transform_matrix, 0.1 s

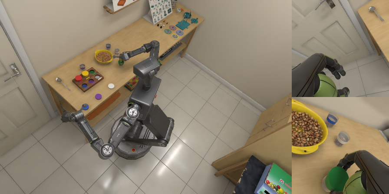R 383 -407 56, 3 -1 -100, 47 -88 2, 50, tips 15 14 124, 24 79 125, 6 79 124, -10 43 56, -22 42 51. L 444 392 165, 0 0 -100, -100 9 0, 26, tips 15 -26 125, 24 -67 126, 6 -67 126, -10 -40 66, -21 -39 60. Base. Camera -75 859 1551, 5 -55 -83, -92 -34 18
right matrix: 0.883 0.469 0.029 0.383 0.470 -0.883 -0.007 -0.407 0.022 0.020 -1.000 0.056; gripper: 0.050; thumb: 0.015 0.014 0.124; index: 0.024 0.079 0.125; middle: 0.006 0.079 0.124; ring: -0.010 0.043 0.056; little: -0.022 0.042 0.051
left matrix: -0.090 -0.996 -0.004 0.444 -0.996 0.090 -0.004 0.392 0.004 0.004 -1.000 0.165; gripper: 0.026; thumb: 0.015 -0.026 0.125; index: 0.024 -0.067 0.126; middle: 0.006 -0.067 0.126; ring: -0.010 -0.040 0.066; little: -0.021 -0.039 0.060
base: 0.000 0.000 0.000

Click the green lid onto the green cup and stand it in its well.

right matrix: 0.883 0.470 0.011 0.381 0.470 -0.883 -0.001 -0.407 0.009 0.006 -1.000 0.043; gripper: 0.036; thumb: 0.018 0.047 0.115; index: 0.022 0.062 0.122; middle: 0.006 0.063 0.121; little: -0.021 0.042 0.051
left matrix: -0.089 -0.996 -0.007 0.445 -0.996 0.089 -0.003 0.391 0.003 0.007 -1.000 0.165; thumb: 0.015 -0.026 0.124; index: 0.024 -0.068 0.126; middle: 0.006 -0.068 0.126
